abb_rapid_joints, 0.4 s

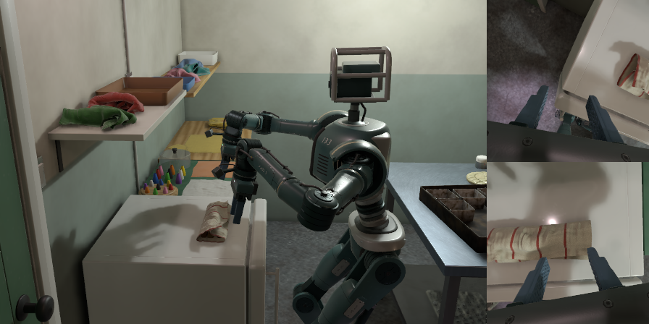R joints 89 27 -74 102 78 -99 65, 482 -73 174, 26 3 -96, 13 -99 0, 54. L joints 87 66 -70 122 88 -101 66, 408 282 170, 20 4 -98, 19 -98 0, 54. Torso joints 368. Base. Camera 320 1575 773, 5 -95 -32, -100 -5 0
T_ROB_R: MoveAbsJ [89.3,27.4,-74.3,102.4,78.3,-98.9,64.8], vmax, fine, tool0;
T_ROB_R: g_MoveTo 54.0;
T_ROB_L: MoveAbsJ [87.2,66.1,-70.1,122.0,87.5,-100.6,65.6], vmax, fine, tool0;
T_ROB_L: g_MoveTo 53.9;
Set_torso [367.6];
Set_base [0.0,0.0,0.0];

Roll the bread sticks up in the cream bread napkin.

T_ROB_R: MoveAbsJ [89.4,28.0,-76.4,106.5,75.6,-99.0,59.0], vmax, fine, tool0;
T_ROB_R: g_MoveTo 51.0;
T_ROB_L: MoveAbsJ [86.6,63.1,-71.6,125.4,82.6,-100.5,59.7], vmax, fine, tool0;
T_ROB_L: g_MoveTo 50.9;
